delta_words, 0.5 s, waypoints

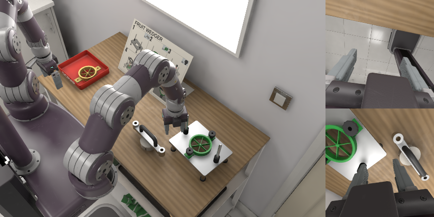R 53 1062 742, 1 100 -1, -98 1 -19, 55. L -481 975 946, 0 100 1, 70 1 -71, 94. Base. Camera 2129, 0 78 63, 100 0 0

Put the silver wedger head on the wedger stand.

R left 113 down 26 away 34 ccw 29 tipleft 1 L right 0 tipaway 0 B500500500
